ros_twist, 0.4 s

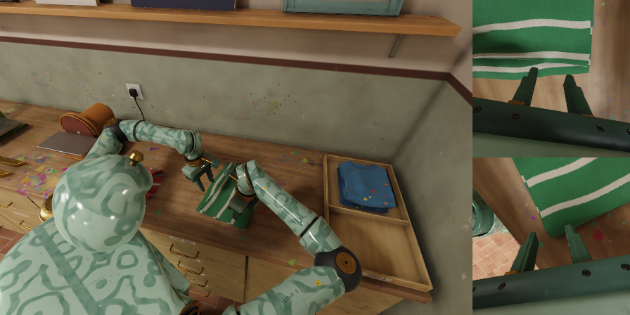R 460 -61 82, -1 17 -99, 100 5 0, 42. L 477 113 88, 9 -16 -98, -99 3 -10, 40. Base. Camera 119 -319 738, 57 45 -68, 61 -79 -1

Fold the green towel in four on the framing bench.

right_twist: {linear: {x: 0.006, y: -0.020, z: -0.015}, angular: {x: 0.06, y: 0.00, z: 0.37}}
right_gripper: {position: 0.042}
left_twist: {linear: {x: -0.100, y: -0.063, z: -0.023}, angular: {x: -0.02, y: 0.21, z: 0.52}}
left_gripper: {position: 0.040}
cmd_vel: {linear: {x: 0.000, y: 0.000}, angular: {z: 0.000}}
